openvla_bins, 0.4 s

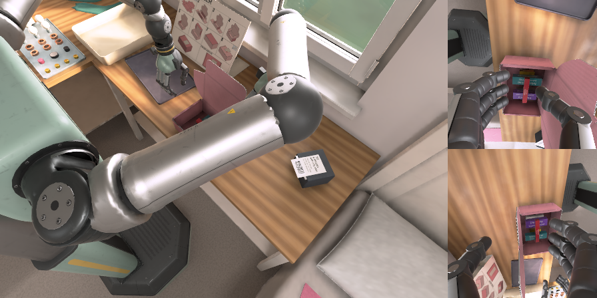R 113 -137 819, -23 43 87, -71 53 -45, 86, tips 0 -57 145, 23 48 146, 0 47 146, -23 48 147. L -178 -239 935, 8 57 82, 72 -60 35, 40, tips 0 29 145, 23 -27 147, 0 -28 147, -23 -28 147. Base. Camera 1696, 3 -49 -87

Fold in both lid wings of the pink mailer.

131 120 133 126 128 130 112 128 137 128 128 116 128 128 117 128 128 117 128 161 67 128 115 121 131 81 128 128 128 128 128 128 128 128 128 128 128 128 128 128 128
